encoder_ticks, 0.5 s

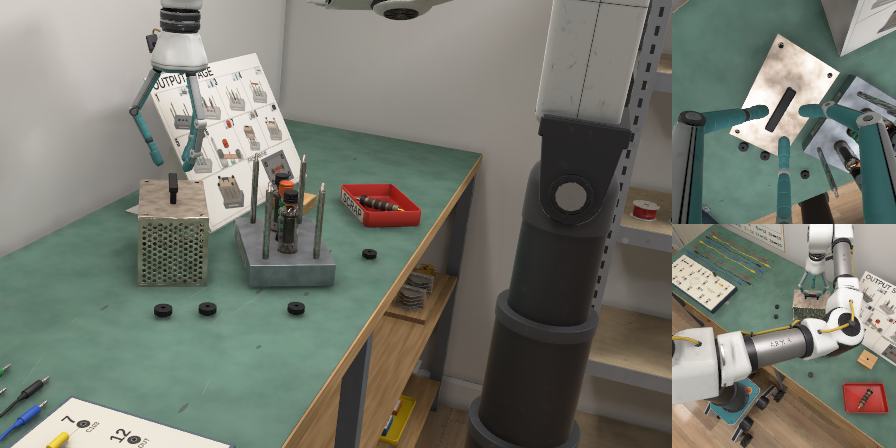R joints 64 35 -66 73 -113 92 3, 604 -175 181, 0 0 -100, -87 -50 0, 42, tips 0 -28 199, 23 14 199, -23 14 199. Torso joints 540. Base. Camera 8 906 560, 27 -89 -36, -94 -32 9
2776,2443,1300,2880,763,3094,2087,42,0,-28,199,23,14,199,-23,14,199,540,0,0,2048

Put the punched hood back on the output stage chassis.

2749,2432,1291,2856,744,3054,2100,36,0,-24,199,20,12,199,-19,12,199,540,0,0,2048
